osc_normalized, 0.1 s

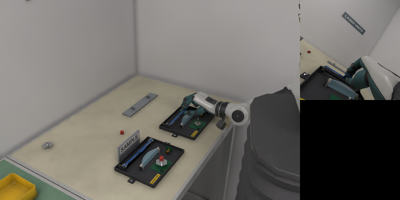R 355 -437 852, 72 -25 -64, 60 -23 77, 0, tips 15 38 124, 24 53 126, 7 54 125, -10 43 58, -21 41 52. Base. Camera 217 608 1477, 23 -85 -48, -97 -25 -1

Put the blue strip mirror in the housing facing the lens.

[0.004, 0.000, -0.004, -0.008, 0.001, -0.007, 1.00, 0.000, 0.000, 0.000, 0.000, 0.000, 0.000, 0.000, 0.000, 0.000, 0.000, 0.000, 0.000, 0.000, 0.000, 0.000, 0.000, 0.000, 0.000]
